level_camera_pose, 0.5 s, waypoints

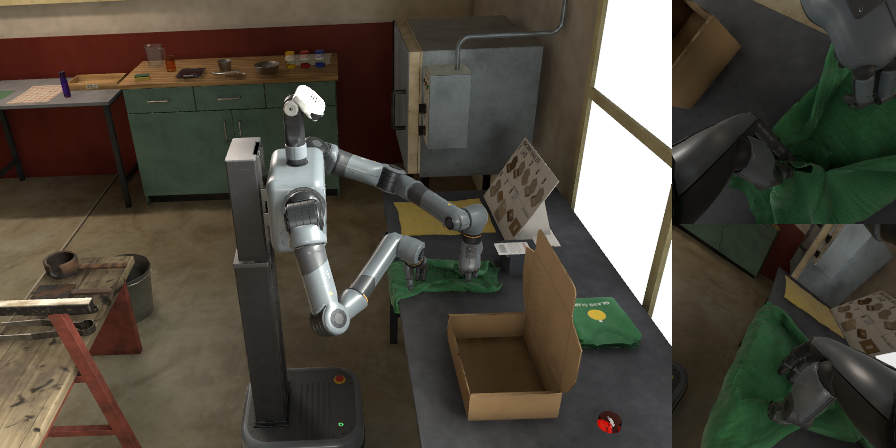R 208 1190 1734, 1 100 2, 30 -2 95, 41, tips 17 18 124, 26 76 125, 6 76 125, -15 76 121. L 385 1167 1750, 10 84 53, 14 -54 83, 0, tips 14 -38 123, 24 -52 125, 6 -56 124, -13 -48 121. Base. Camera 1210, -2 48 87, 100 4 0
R552797684501600502530498595041t500500500i500500500m500500500r500500500 L596792688510584553514446583000t500500500i500500500m500500500r500500500 B500500500

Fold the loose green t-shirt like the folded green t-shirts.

R552798684501600502530498595042t501499500 L596793687t507466483i498523489m500508496r500501501
